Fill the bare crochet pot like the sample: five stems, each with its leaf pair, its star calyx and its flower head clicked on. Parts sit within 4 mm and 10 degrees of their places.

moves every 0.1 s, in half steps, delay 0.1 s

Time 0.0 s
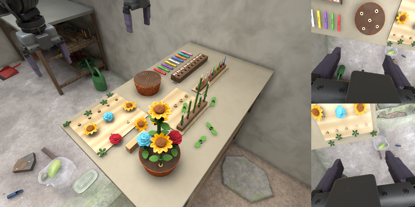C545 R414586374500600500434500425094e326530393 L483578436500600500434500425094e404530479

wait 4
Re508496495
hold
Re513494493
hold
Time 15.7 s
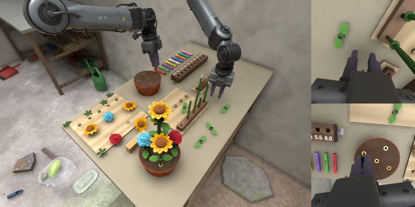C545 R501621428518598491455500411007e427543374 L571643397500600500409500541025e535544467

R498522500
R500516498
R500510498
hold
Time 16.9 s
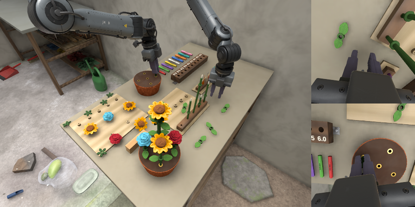C545 R501630428519598491455500411008e430543374 L572643397500600500409500541025e535544467

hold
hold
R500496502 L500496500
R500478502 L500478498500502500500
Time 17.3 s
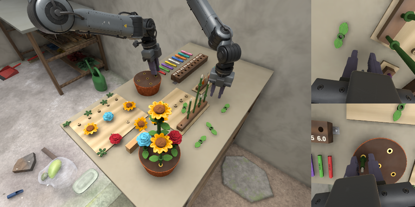C545 R501629428519598491455500411024e430543374 L572642397500600500409500541025e535543467

R500458500 L501460492500504500500
R500440498 L502448470502506498500
R496432498500500500504 L502446446502510498500
R473452492500502502500 L499470420502512498500
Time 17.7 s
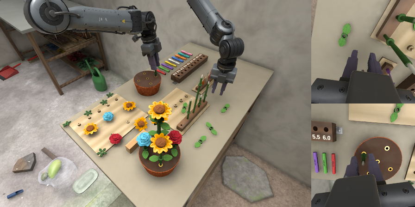C545 R501619428519598491455501411024e425543374 L572633393501600501410501545025e536544467

R447480486502506506510 L494500404504512498503
R422510480505508508500e446486476 L484516401506514498500
R410528479505508508512e449478460 L476520404504514498504
R406538476505508508500e450476458 L464520407504514498500
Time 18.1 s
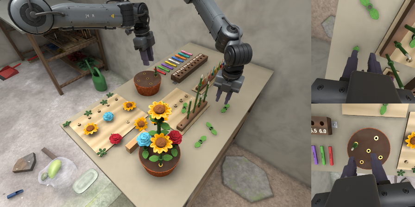C545 R485617424514599493451501413039e414540369 L569634369504600504416501555029e546547449

R404542478505510508505e451474462 L455522411504514498500
R404546478505510508500 L445522416504514498500
R406548480505508508504 L437522423502514498500
R408548477505508508500 L432520431502514498500
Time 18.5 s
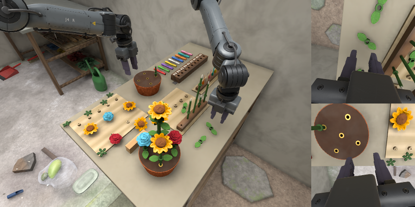C545 R464627419508600496445501417048e404535362 L557639351506600507423501563029e549547429

R410548477505510508500e462478483 L431518439504512498500
R410550481505508508500e467480489 L442514455504510500500
R418550481505508508500e460486503 L460508471502506500500
R441544489504506506500e461494517 L481504490
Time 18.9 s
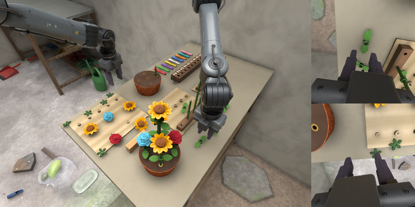C545 R445638414502600499439500421048e395530360 L545642340508599509428500569029e545544415

R463534493502504504500e477500516
R486518497e493500509
hold
hold
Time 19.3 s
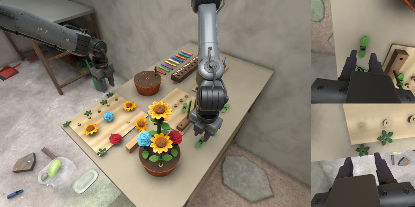C545 R440643413500600500438500422048e392530362 L544642340508599509428500569029e545543414

L498500500
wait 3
L498500500
hold
R498500500
hold
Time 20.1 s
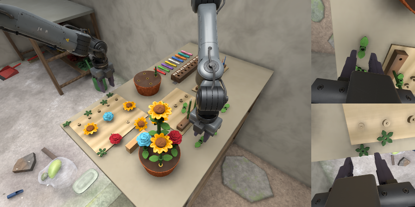C545 R440643413500600500438500422048e392530362 L544642340508599508428500569029e545543414

hold
L502514502500502500500
L504530504
L504536504500502500500
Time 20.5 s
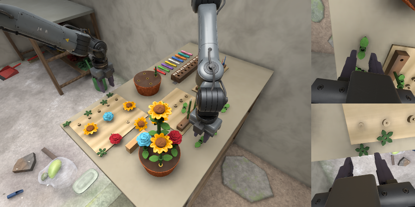C545 R440643413500600500438500422048e392530362 L544647340508599509428500570029e545543412

L502536502
L502532502
L502522502
L502512502
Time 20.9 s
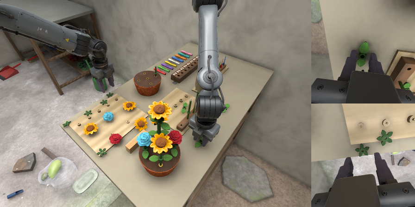C545 R440643413500600500438500422048e392530362 L545653341508599509429500570029e544540406

hold
L500502500
L500500500500500498483
hold
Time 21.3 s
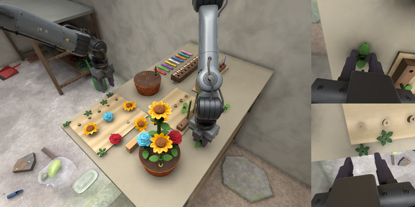C545 R440643413500600500438500422048e392530362 L545653341509599508429500570029e544540405

hold
hold
hold
hold
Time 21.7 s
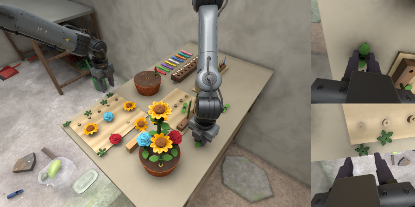C545 R440643413500600500438500422048e392530362 L545653341509599508429500570017e544540406

hold
hold
L498480498500500500493
L496458496500500500504
L492432499500494502500
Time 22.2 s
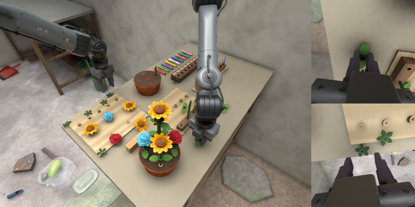C545 R440643413500600500438500422048e392530362 L545648341509599508429501570017e545542410

L488412499500486502500
L479406508500482500500
L469408519500478500500
L459416534500476500500
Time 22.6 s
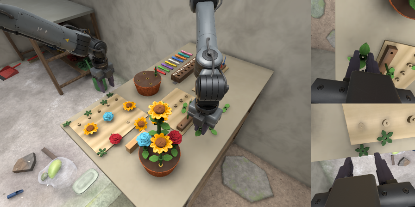C545 R440643413500600500438500422048e392530362 L540628342507599508420500560017e544546424

L449426544500474500500
L444440557500470500500
L441454567500468502500
L440466577500468502500
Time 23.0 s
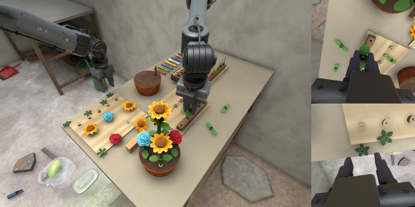C545 R440643413500600500438500422048e392530362 L528614354504600509409500542017e544548437

L445478583500468500500
L449488588500468500500
L453496592502468502500
L458500594502468502500e523492556
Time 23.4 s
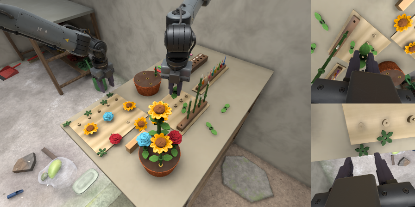C545 R440643413500600500438500422048e392530362 L515611376501600510401500515017e547547452

L464504595502468500500
L472506599502468500500
L476506598500468500500
L480504600502468500500
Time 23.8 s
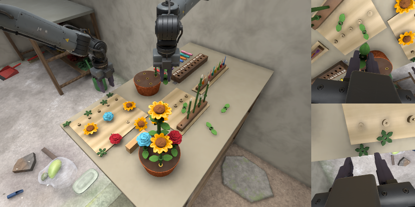C545 R440643413500600500438500422048e392530362 L509612398499599510401500490017e554544464

L486504599502468502500
L492504597502468502500
L496504595502470500500
L500504572502478500500
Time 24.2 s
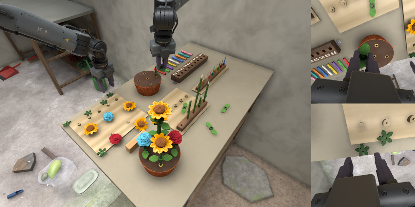C545 R440643413500600500438500422048e392530362 L507613419496599511406500467017e559537479

L502504548502486500500
L500502522500492500500
L500500506
hold
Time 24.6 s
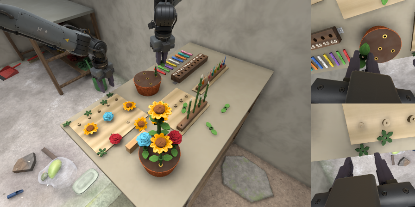C545 R440643413500600500438500422048e392530362 L507613423495599511407500462017e558534484

hold
L489496507
L477494516
L474502520
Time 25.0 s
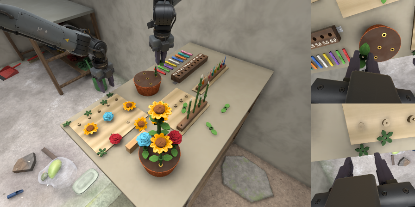C545 R440643413500600500438500422048e392530362 L504613425495599511407500463017e561535482

L474512520
L479526514
L493538507
L498534502
